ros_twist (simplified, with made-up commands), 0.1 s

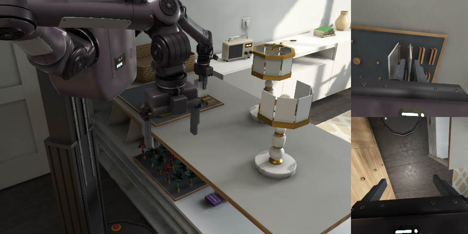R 384 -277 1161, 0 0 -100, 69 72 0, 110. L 207 765 826, 0 0 -100, 79 -62 0, 20. Base. Camera 613 -943 1594, -27 83 -48, 95 31 -1

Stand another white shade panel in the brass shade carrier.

right_twist: {linear: {x: -0.005, y: -0.001, z: 0.001}, angular: {x: 0.00, y: 0.00, z: 0.00}}
right_gripper: {position: 0.110}
left_twist: {linear: {x: -0.009, y: 0.004, z: -0.003}, angular: {x: -0.04, y: 0.03, z: 0.00}}
left_gripper: {position: 0.000}
cmd_vel: {linear: {x: 0.000, y: 0.000}, angular: {z: 0.00}}
